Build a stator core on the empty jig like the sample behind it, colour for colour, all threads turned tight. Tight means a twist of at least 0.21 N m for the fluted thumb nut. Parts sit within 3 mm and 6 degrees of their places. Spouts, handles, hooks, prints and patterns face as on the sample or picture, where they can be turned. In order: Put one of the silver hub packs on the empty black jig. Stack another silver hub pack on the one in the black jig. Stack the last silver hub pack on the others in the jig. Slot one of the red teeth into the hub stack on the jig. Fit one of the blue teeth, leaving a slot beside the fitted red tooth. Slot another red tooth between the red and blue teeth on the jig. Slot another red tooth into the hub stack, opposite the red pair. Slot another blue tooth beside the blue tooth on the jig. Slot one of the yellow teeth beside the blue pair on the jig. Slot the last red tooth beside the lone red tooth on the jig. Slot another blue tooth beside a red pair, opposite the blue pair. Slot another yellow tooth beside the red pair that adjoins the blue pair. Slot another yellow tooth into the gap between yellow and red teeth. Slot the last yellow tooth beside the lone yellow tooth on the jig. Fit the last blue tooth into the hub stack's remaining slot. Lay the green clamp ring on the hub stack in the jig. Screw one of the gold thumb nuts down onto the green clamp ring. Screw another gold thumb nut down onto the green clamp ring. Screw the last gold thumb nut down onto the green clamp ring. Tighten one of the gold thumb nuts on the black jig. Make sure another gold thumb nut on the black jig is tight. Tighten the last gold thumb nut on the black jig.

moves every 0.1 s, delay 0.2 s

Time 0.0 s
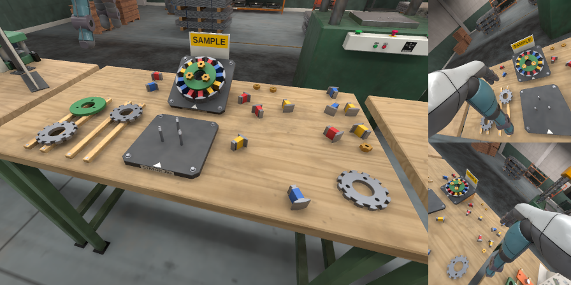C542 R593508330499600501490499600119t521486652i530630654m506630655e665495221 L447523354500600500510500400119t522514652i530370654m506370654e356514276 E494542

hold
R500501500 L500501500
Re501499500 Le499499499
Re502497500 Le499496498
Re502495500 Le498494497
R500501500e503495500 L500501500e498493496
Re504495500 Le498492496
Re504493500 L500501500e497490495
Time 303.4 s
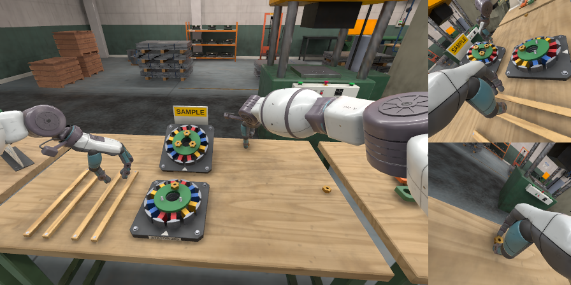C532 R539625451500600504528496596010t522536653i523580655m509554593e582543323 L417613377500600500418500442031t522468653i534417655m509416654e339539269 E504532

Rt504535486i506467485m500499496
Rt504535486i506465485m500500496
Rt505535486m500500496
Ri505466485m500500496
Rt509534487m500500496
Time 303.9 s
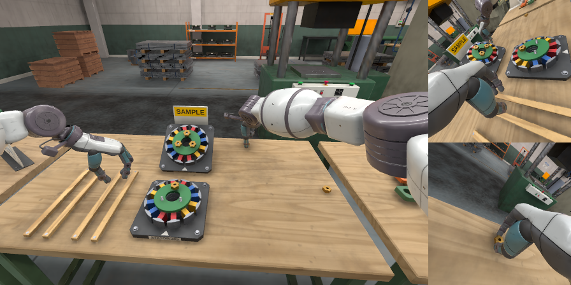C532 R539625451500600504528496596006t519539652i527578655m509554587e582543323 L417613377500600500418500442031t522468653i534417655m509416654e339539269 E504532

hold
Rt510535486m500500496
R500499500
R500492500
R499482499500499500500i506467486m500502498
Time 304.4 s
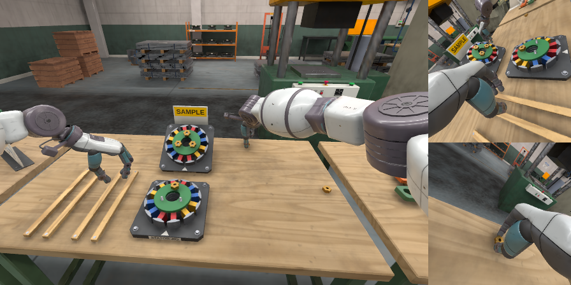C532 R539625451500600504528496596007t520538653i523577654m509554581e582543323 L417613377500600500418500442031t522468653i534417655m509416654e339539269 E504532

R492468490500495500500
R483460479500491500500e521468492
R473462466500486500500
R466470457500483500500
R462476452499481500500e528477487
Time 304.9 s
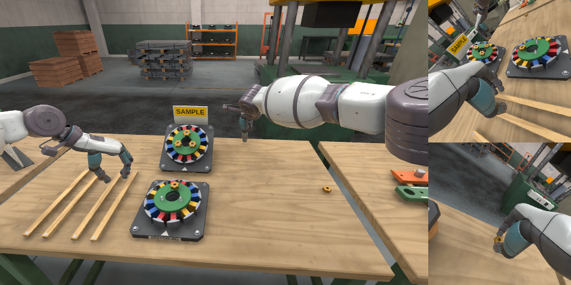C532 R534612446500600505520495598008t521538653i525578654m509556579e587536321 L417612377500600500418500442031t522468653i534417655m509416654e339539268 E504532

R461476453499480501500e522478488
R460476452499479501500e521480487
R461477451499480501500e518485489
R460480450499480501500e514488491
R460488450499479500500e510491493
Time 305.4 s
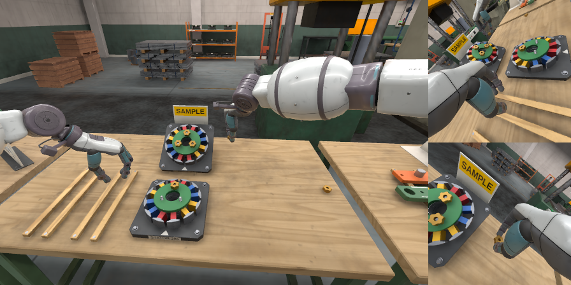C532 R515599422499600506486494599008t521538653i525578654m509556579e599523314 L417612377500600500418500442031t522468653i534417655m509416654e339539268 E504532

R458497449499478500500e506495496
R457503449499478501500t508536485e502499499
R458508449498479501500e501502500
R458509449498479501500e498504502
R458509448499478500500e495506504
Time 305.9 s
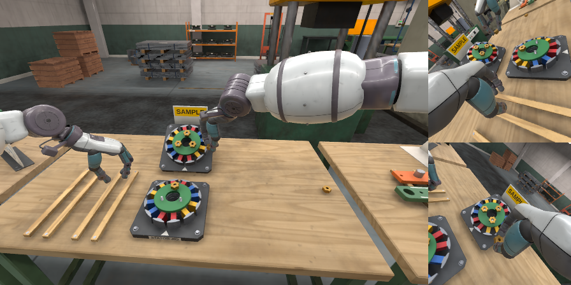C532 R494596397497600506452494587008t522538653i525578655m509556579e604519311 L417612377500600500418500442031t522468653i534417655m509416654e339539269 E504532

R458509448499478500500e492505505
R458509448499479501500e489504506
R458508449499479501500e487504507
R460509451499479501500e485506508
R464511456499481500500
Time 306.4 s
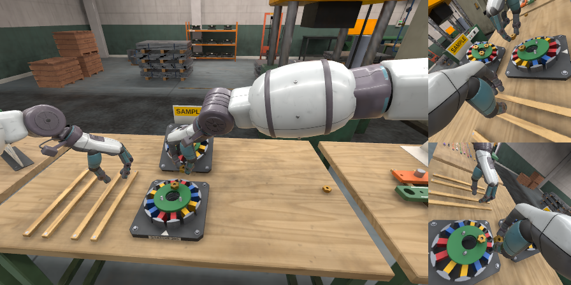C532 R473600371496600504423494564008t523538653i525578655m509556579e601520313 L417612377500600500418500442031t522468653i534417655m509416654e339539268 E504532

R475515469499487500500
R486514484499493501500
R495511494
hold
R500500500500500500500
